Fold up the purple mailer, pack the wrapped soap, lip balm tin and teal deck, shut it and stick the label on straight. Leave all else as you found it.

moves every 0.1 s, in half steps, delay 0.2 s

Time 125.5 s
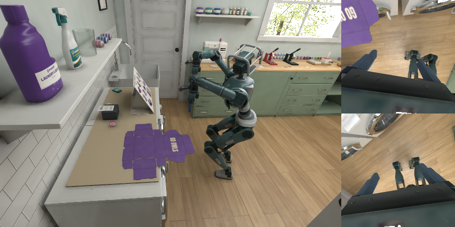C533 R555647618500600501525499597110e606604673 L542662527501600500525500597110e606620491

hold
R500496500 L500496500
R500486500e500488500 L500488500e500488500
R500474500e500472500 L500474500e500474500
R500464500e500462500 L500462500e500462500
R500456500e500458500 L500454500e501456502
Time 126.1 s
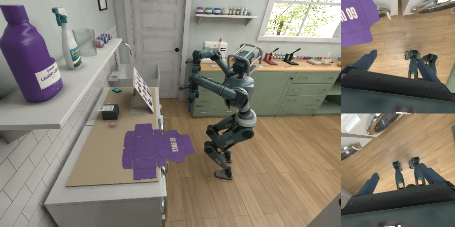C533 R555644618500600501525499597110e606601673 L542659527501600500525500597110e606617491

R500448500e501456497 L500450500e501454502
R500450500e501458497 L500452500e501456502
R500460500e500460500 L500460500e500460500
R500464500e500460500 L500462500e500462500
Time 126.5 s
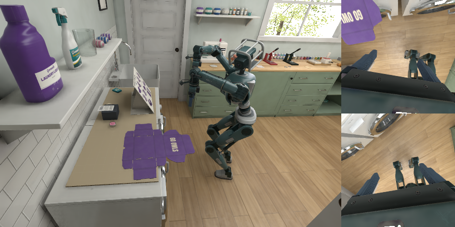C533 R555633618500600501525500597110e606592672 L542648527501600500525500597110e606607492

R500462500e500460500 L500462500e500462500
R500460500e500460500 L500460500e500460500
R500460500e500460500 L500460500e500460500
R500462500e500462500 L500462500e500460500
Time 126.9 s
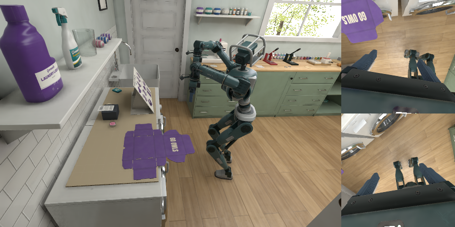C533 R555624618500600501525499597110e606583672 L542639527501600500525500597110e606598492

R500464500e498462501 L500464500e500462500
R500462500e498462501 L500462500e500462500
R500460500e500460500 L500460500e500462500
R500460500e500460500 L500460500e500460500
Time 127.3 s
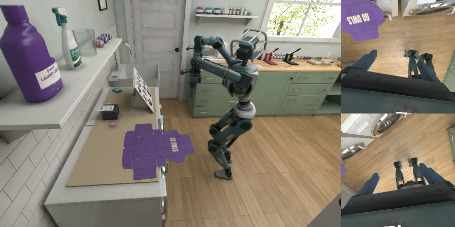C533 R555616618500600501525499597110e606574672 L542631527501600500525500597110e606590492

R500464500e499460503 L500466500e499462498
R500474500e497464504 L500474500e500468496
R500488500e499478503 L500486500e499482498
hold
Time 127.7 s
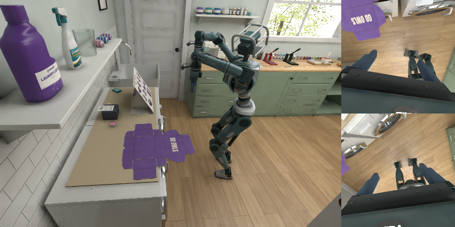C533 R555608618500600501525499597110e606565673 L542623527501600500525500597110e606582491

hold
hold
hold
R500498500
hold
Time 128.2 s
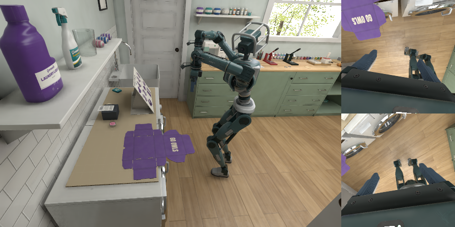C533 R555608618500600501525499597110e606565673 L542623527501600500525500597110e606581491

B501502501
B502505502
B503508502
B504510503
B505512504
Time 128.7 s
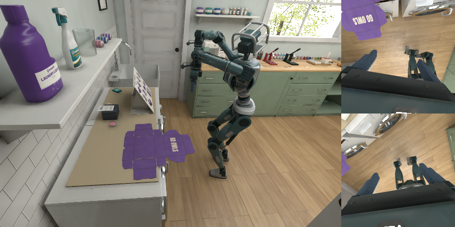C533 R554607616500600501525500597110e604565671 L541622525501600500524500597110e606581489

B506514505
B508516506
B509518506
B509521507
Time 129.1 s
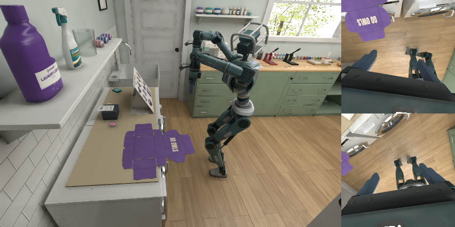C533 R550607609500600501523500597110e599565665 L538622518501600500523500597110e603581483

B509523508
B510525508
B511526509
B512528510
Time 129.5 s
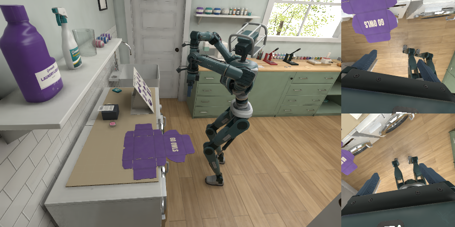C533 R543607598500600501521499598110e591565655 L534622506501600500521500598110e600581473

B513530510
B514532510
B514533511
B515534512
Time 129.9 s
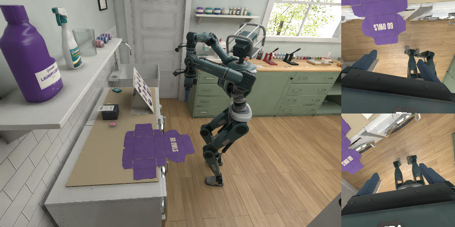C533 R534607583500600501518499598110e581565641 L528622491501600500518500598110e595581460

B515535512
B516536512
B516537512
B516538513
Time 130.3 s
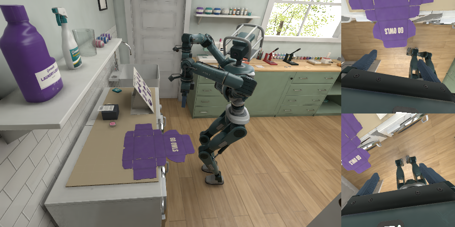C533 R525607565500600501514499599110e569565625 L522622472501600500514500599110e590581444

B516539513
B516539513
B517539513
B517539514
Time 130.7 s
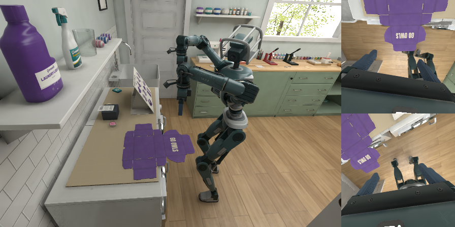C533 R515607544500600501510499599110e557565606 L516622452501600500510500600110e585581426

B517540514
B516539513
B516539513
B516538513
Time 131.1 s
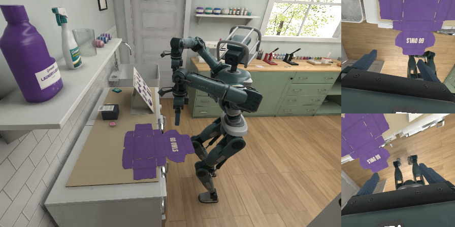C533 R507607523500600501506499600110e546565586 L511623431501600500506500600110e581581408

B516538513
B516537512
B516536512
B515534512
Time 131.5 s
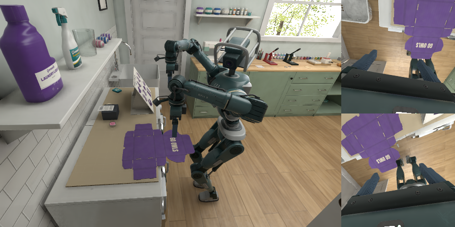C533 R499607502500600501502499600110e536565567 L507622410501600500502500600110e578581391

B514533511
B514532511
L500500500 B513531510
B512530510
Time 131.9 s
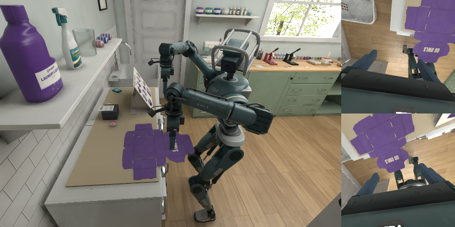C533 R493607484500600501499499600110e527565550 L504622392501600500498500600110e576581375

B512528509
B511526509
B510523508
B510521507
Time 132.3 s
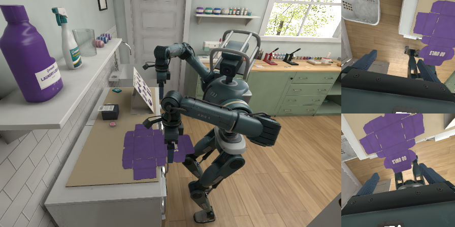C533 R488607468500600501496499600110e521565535 L502623376501600500495500600110e575581361

B509520507
B507518506
B506515505
B506513505
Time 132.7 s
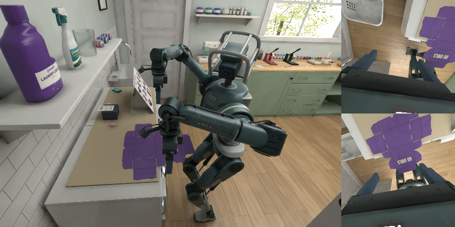C533 R485608456500600501494499600110e516565524 L501623365501600500493500600110e574581352

B505511504
B504509503
B503506502
B501503501
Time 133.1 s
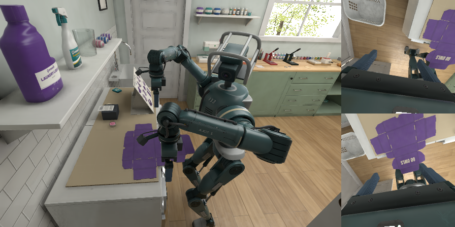C533 R484608450500600501492499600110e514565518 L501623359501600500492500600110e573581347

hold
hold
hold
hold
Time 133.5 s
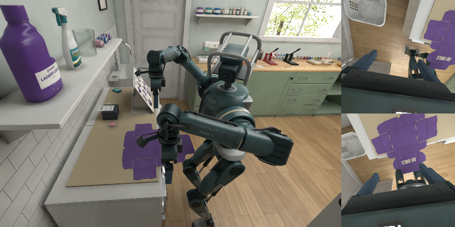C533 R484607449500600501492499600110e513565517 L501623358501600500492500600110e573581346

hold
R501500497497502499500
R504502494495504498500
R505506488490508494500
R508508480484512490500
R511508472480516488500
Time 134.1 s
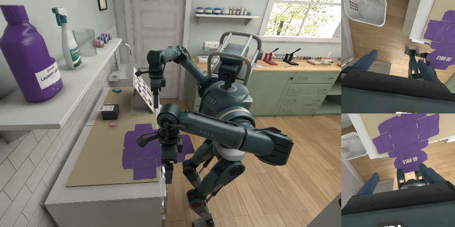C533 R484608448502600496496504600110e513565518 L501622358501600500492500600110e573581346

R516508465477520485500e492506515
R519504461471526479500e491506522
R519500459469532473500e487512527
R521494453466536468500e484518531
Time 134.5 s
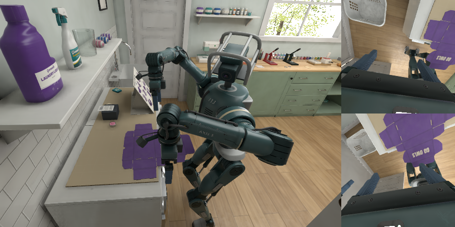C533 R487610440512597477513521597110e510567522 L501622358501600500492500600110e573581346

R522484451462542461500e483520533
R520476452462546452500e482522536
R515466454463550445500e483524538
R505456457463554436500e482528540
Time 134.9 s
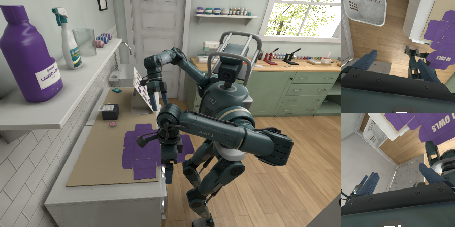C533 R492607429526580446551536578110e507571529 L501623358501600500492500600110e573581346

R494446462463558427500
R482442473465560419500
R468440485466560412500
R451442496467558405500
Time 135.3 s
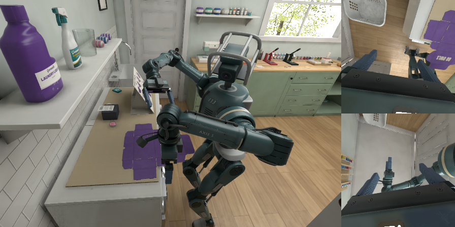C533 R491596421529545415592512537110e503578538 L501622358501600500492500600110e573581346

R433450509470558396500
R418464524470558392500
R410482539471556389500
R404504553469554386500
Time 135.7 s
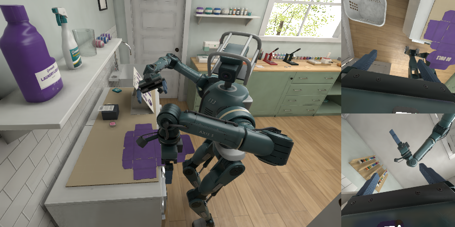C533 R477585423504507400582442499110e501585548 L501622358501600500492500600110e573581346

R400528564469554386500
R404552576471554385500
R416574586472556387500e508540547
R432594591472556391500e511536544
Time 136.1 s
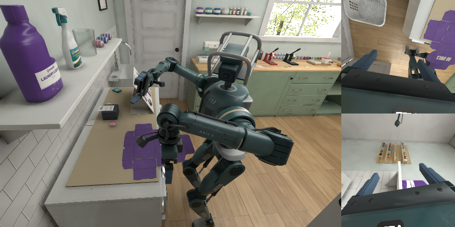C533 R455591437462499407504400499110e502595559 L501623358501600500492500600110e573581346

R450610595472556396500e515532542
R469622599476558400500
R491628601479560405500
R512628599482560412500
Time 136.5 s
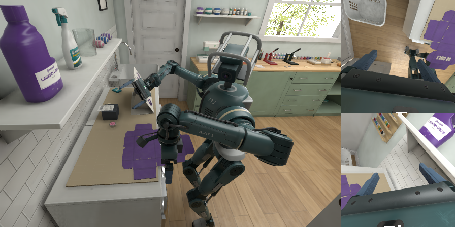C533 R444615459434525429437430534110e505603569 L501623358501600500492500600110e573581346

R529622597488558419500
R545614594493556425500
R557604590497554432500
R565590584501552441500
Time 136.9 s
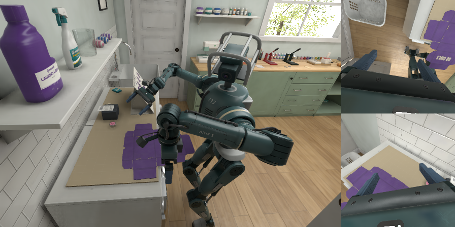C533 R451642481435562456432480571110e509610577 L501622358501600500492500600110e573581346

R568578577505548448500
R567564569506542454500e516516519
R565552561507538461500e514518515
R561542554510532466500e512516514
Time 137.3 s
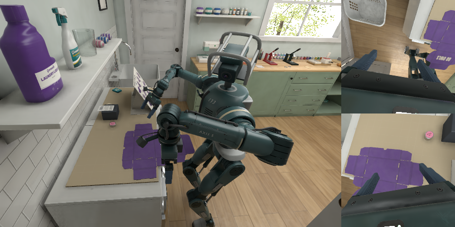C533 R466660498454586478460501592110e514613583 L501622358501600500492500600110e573581346

R552530545509526473500
R540522536508520480500
R532518528508516485500
R522510518506510490500
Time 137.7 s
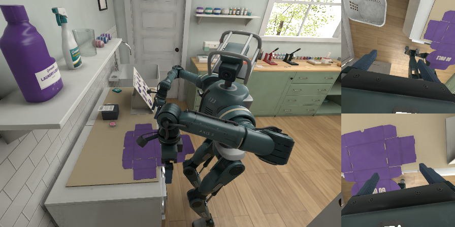C533 R478667509470595492481502598110e517616586 L501623358501600500492500600110e574580346

R512504510504506494500
hold
R500500500500500500500
R499500498
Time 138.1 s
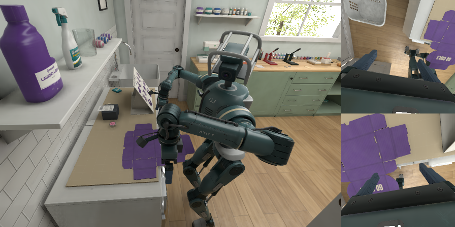C533 R481668512475597497486500599110e517616586 L501623358501600500492500600110e574580346

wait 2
L501502497500498500500
L505506493500496500500
L510512488500494500500
L512516485501490502500e516514492
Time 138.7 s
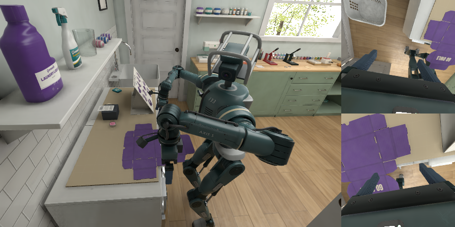C533 R481668512474597496486500599110e517616586 L501623358501600500490500600110e574581345

L515522481503486501500e521516492
L517528480503484501500e521524489
L519536479503482501500e522532486
L520544481504480500500e523540484
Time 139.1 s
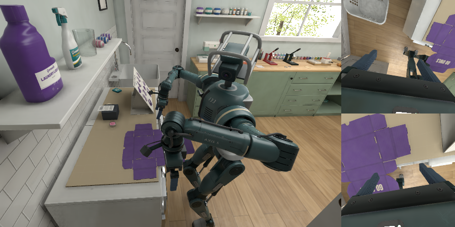C533 R481668511475597496486500599110e517616586 L505628354500600501480499598110e578585343

L518550486505480502500e521546485
L513556495507482501500e517552485
L510560506506484499500
L505564515506484499500e503558487
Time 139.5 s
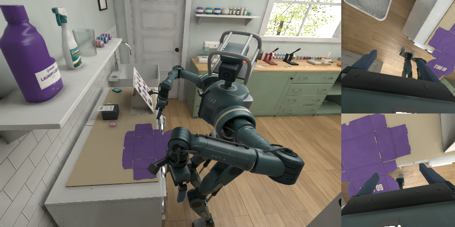C533 R481668511475597496486500599110e517616586 L509639351499600506466494594110e583596339

L498566528509486500500e496564488
L491566540509490500500e488562490
L484562553507494501500e476560492
L477556565505498502500e469564496
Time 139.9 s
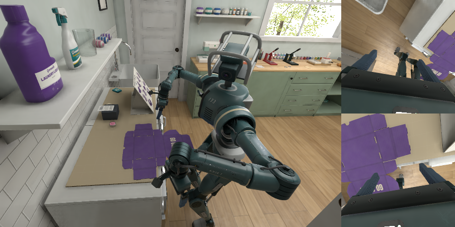C533 R481668511474597496486500599110e517616586 L508654357498599512457489589110e583609337

L473550574504502503500
L472542582502504504500e448560504
L471532589501506506500e445518506
L470522591499510507500e441510508
